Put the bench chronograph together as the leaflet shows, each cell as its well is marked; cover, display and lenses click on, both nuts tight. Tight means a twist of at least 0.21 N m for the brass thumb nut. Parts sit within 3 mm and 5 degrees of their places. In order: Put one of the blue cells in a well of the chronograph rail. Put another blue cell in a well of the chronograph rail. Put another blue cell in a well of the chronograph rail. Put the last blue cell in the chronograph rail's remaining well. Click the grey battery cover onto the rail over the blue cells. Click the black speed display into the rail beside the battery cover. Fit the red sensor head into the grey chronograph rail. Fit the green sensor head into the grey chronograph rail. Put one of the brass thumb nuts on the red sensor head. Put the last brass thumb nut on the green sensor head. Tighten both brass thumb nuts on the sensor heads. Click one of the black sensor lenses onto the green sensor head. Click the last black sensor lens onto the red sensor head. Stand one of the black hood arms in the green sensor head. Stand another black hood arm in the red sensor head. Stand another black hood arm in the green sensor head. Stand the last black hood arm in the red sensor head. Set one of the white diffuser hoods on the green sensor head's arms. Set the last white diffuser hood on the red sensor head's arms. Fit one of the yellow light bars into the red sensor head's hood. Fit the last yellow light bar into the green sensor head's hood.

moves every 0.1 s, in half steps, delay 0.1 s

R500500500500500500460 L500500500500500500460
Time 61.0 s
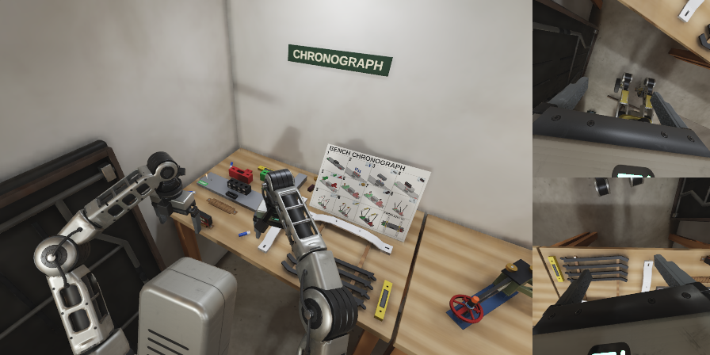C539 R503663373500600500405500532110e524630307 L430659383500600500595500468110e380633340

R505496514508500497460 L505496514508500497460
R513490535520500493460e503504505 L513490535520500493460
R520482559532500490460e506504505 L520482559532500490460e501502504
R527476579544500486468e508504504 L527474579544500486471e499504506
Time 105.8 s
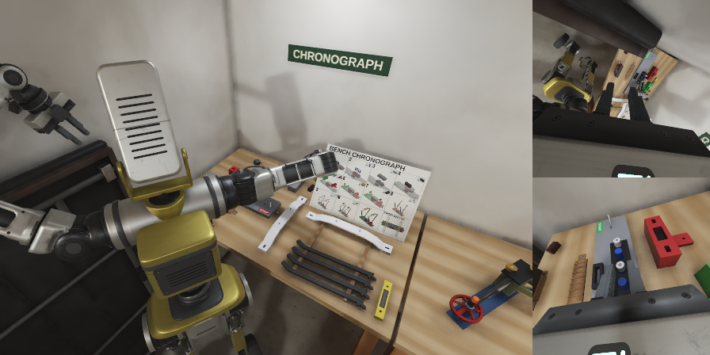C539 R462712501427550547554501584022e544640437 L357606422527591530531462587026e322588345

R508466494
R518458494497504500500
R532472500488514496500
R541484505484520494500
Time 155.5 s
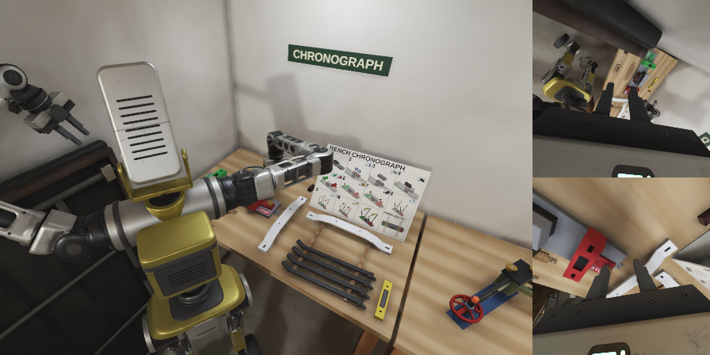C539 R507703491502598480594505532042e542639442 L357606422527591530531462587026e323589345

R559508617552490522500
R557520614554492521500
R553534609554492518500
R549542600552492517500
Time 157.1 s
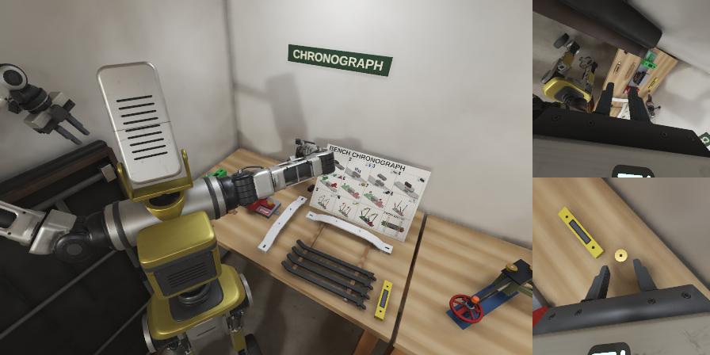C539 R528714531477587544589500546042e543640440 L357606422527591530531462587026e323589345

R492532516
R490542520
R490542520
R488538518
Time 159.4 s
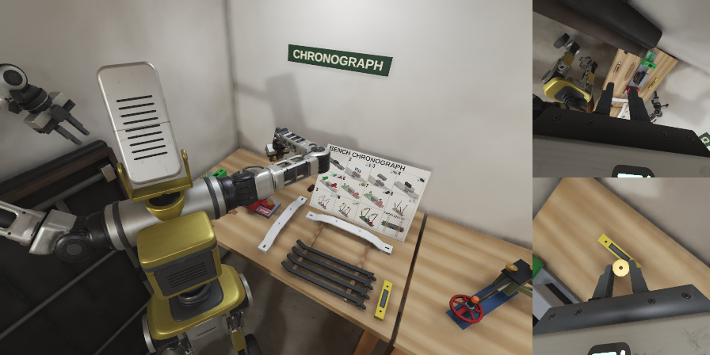C539 R499699535485587546595500531027e540640445 L357606422527591530531462587026e323589345

R377478487498520501500
R377486487498520501500e447510560
R376492488500518500500e440510560
R376498488500518500500e428510564
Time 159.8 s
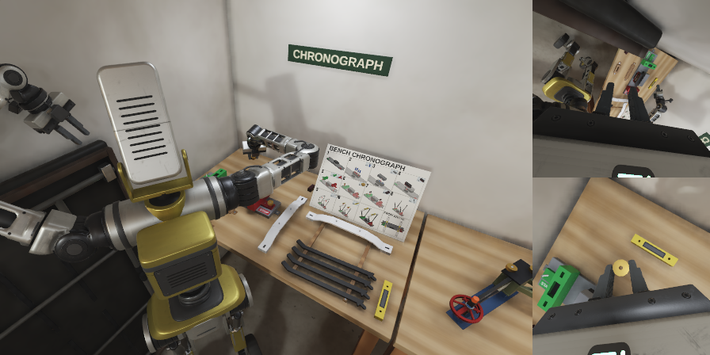C539 R473695532492588547598500518027e531643455 L357606422527591530531462587026e323589345

R377504487500518500500e416514562
R379510488500518500500
R377518487501520502500
R380526487501520502500
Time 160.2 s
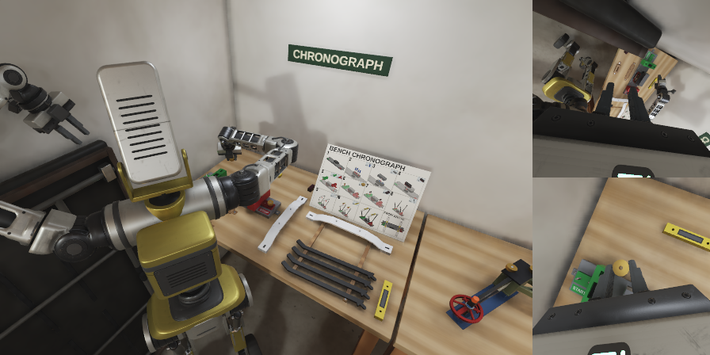C539 R446696529498588548600500504027e514646468 L357606422527591530531462587026e323589345

R383534488501518502500
R390544487500516500500
R403552488502516499500
R435552492503512500500
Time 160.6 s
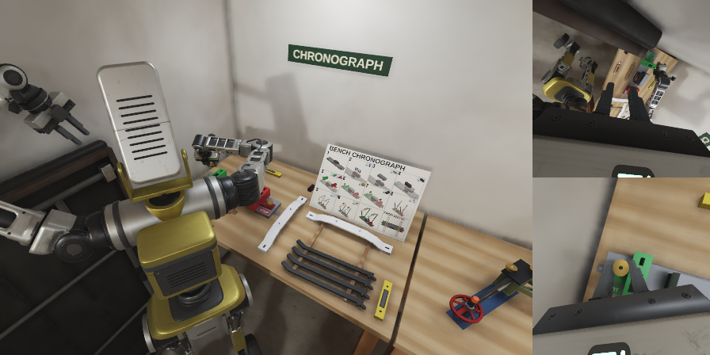C539 R421704527505587548600500490027e489652475 L357606422527591530531462587026e323589345

R465546496
R487526499501502502500
hold
hold
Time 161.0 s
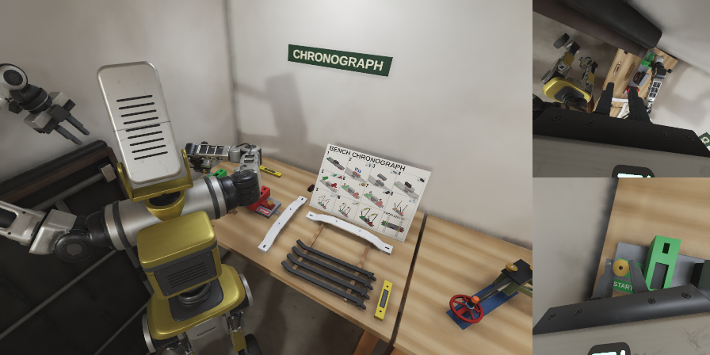C539 R414713526507587549599500486027e478656475 L357606422527591530531462587026e323589345

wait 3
R501498502
hold
R500498500
hold
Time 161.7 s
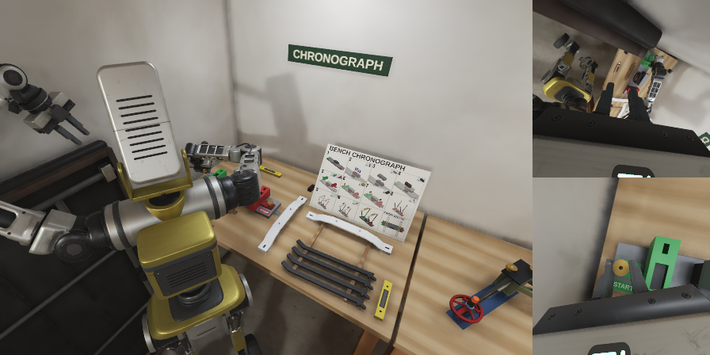C539 R414712526507587549599500486027e478656475 L357606422527591530531462587026e323589345

hold
R500504500
R500508500
R500510500
R500512500
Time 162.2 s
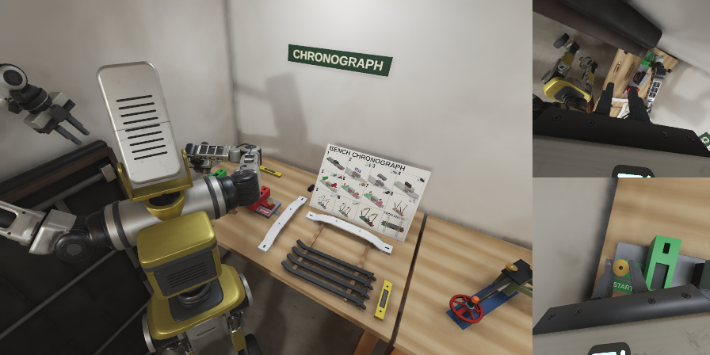C539 R414713526507587549599500486027e478657475 L357606422527591530531462587026e323589345

R500522500
R500528500
R500520500
hold
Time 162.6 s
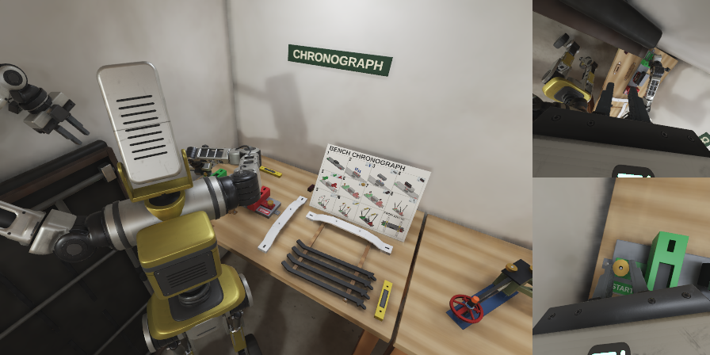C539 R414718526507587549599500486027e478659475 L357606422527591530531462587026e323589345

R500502500
hold
R500502500500500500510 L503500500
R500502500500500500508 L516502506498500501500
R502498499 L534504513498502501500
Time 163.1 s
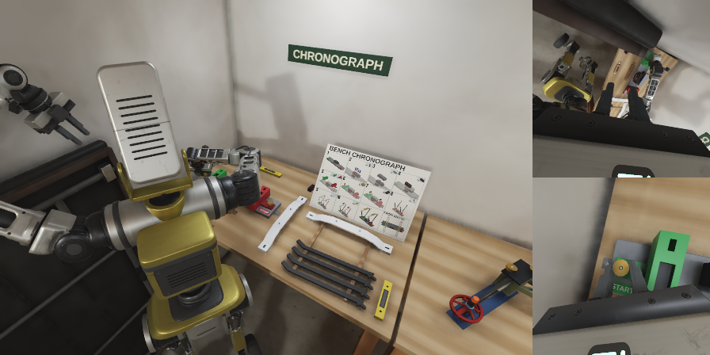C539 R414718526507587549599500486035e478659475 L358606422527591530531462587026e323589345

R500474497e503482505 L549512517497504502500e512484523
R497446492500498500500 L552520517497504502500e506490533
R492428486497490500500 L542524514497502502500e502496530
R489416481494482502500 L530520511e499502523
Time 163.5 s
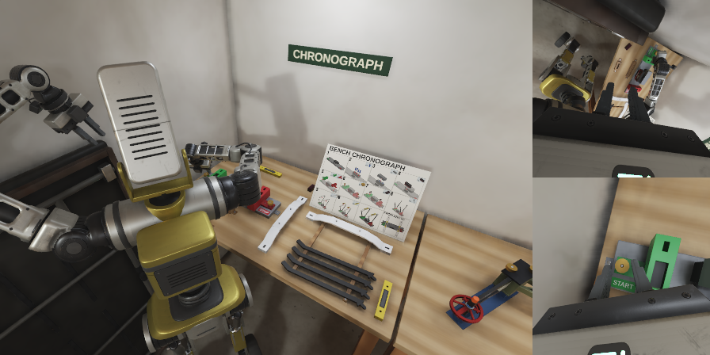C539 R414711524506587549599500488035e478656475 L368609426526593527534465587026e325586350

R481402470492468503500 L515512504e498502514
R471394456492458503500 L506504501500502500500
R462398443493454505500
R456414435496456505500
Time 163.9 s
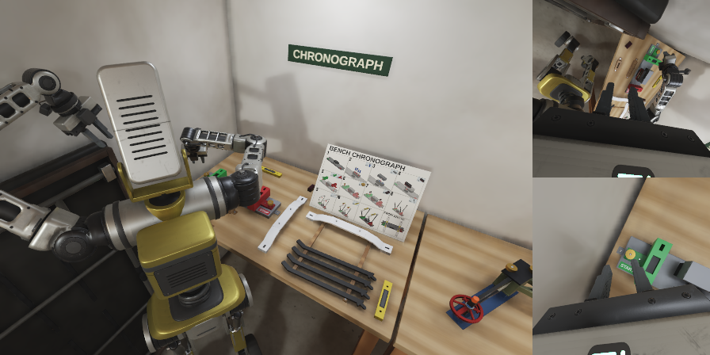C539 R409689517492589545599502513035e483647477 L371611427526593527535465587026e325586353

R459444439498464504500
R466472448498474504500
R481492470498486501500
hold
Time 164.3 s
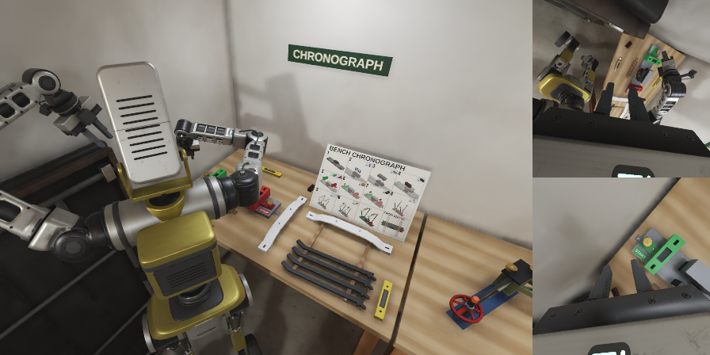C539 R401678505479589540593506537035e483642477 L371611427526593527535465587026e325586353

hold
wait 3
R498502501
hold
hold
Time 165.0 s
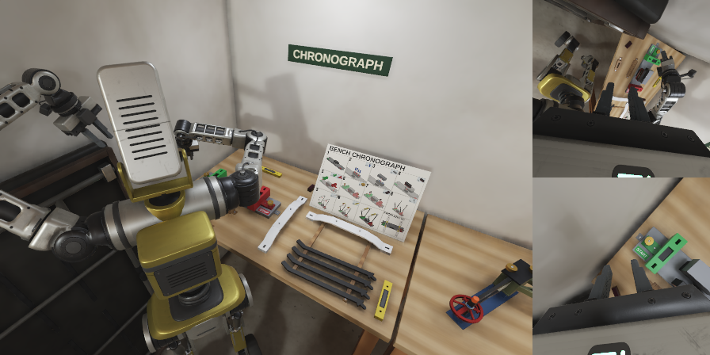C539 R401679504479590539593505537035e483642477 L371611427526593527535465587026e325586353

hold
B497500497
B492500487
B483500472
R504498499 B475501457
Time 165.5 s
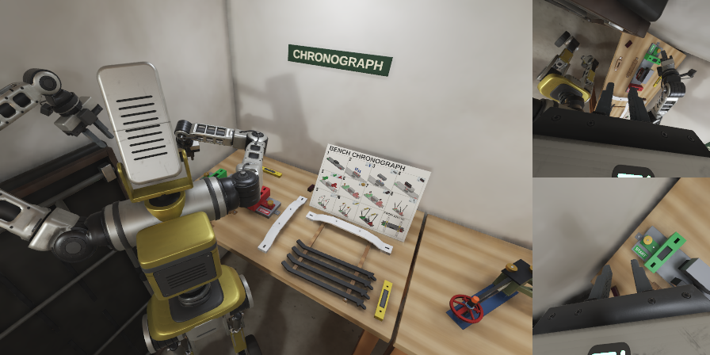C539 R403679504480590540593505536035e485642475 L372611427527593526536465587026e325586353

R506498498 B468502446
B463502437
B459502431
R502500499 L503500500 B457503428
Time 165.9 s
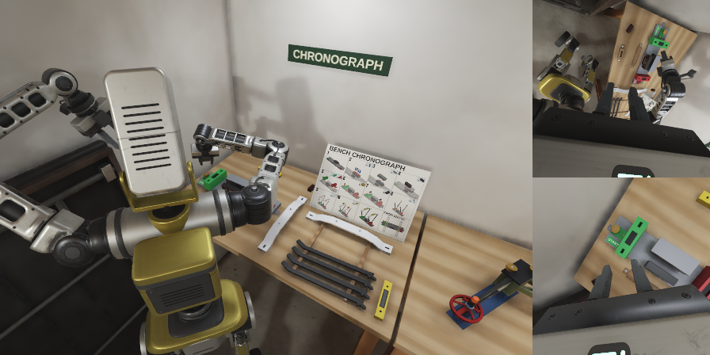C539 R430679494486590542598505521035e507642454 L387611423530593522549465580026e329586358

B457503428
B459503431
R498500501 B464502438
B470502448
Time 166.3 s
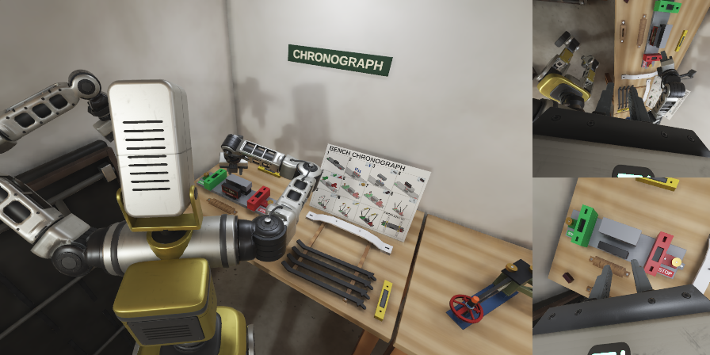C539 R464679474495589544600506499035e530642418 L407611414534593515565465568026e336586363

L498500501 B476501459
R497500502 B484501473
L497500500 B493500487
R497502502 B503500492
